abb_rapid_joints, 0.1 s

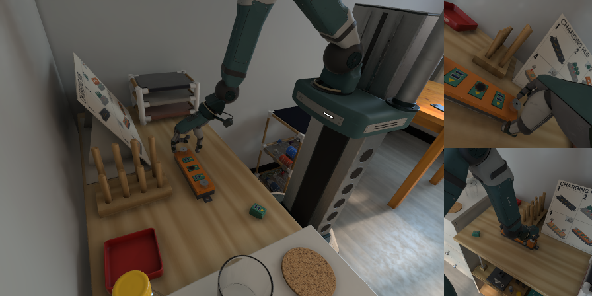R joints 10 42 125 -29 0, 550 -69 825, 7 -1 -100, 98 -17 7, 40, tips 15 10 125, 16 85 126, 6 44 74. Torso joints 655. Camera 727 548 1298, -36 -73 -58, -92 39 8
MoveAbsJ [9.8,42.5,125.4,-28.6,0.0], vmax, fine, tool0;
g_MoveTo 39.7;
Set_thumb [15.3,9.5,124.6];
Set_index [15.6,84.7,125.5];
Set_middle [6.3,43.6,74.4];
Set_torso [655.3];

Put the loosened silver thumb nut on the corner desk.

MoveAbsJ [9.8,42.3,124.8,-27.5,0.1], vmax, fine, tool0;
g_MoveTo 35.2;
Set_thumb [15.3,13.5,124.6];
Set_index [15.6,79.8,125.5];
Set_middle [6.2,43.6,74.5];
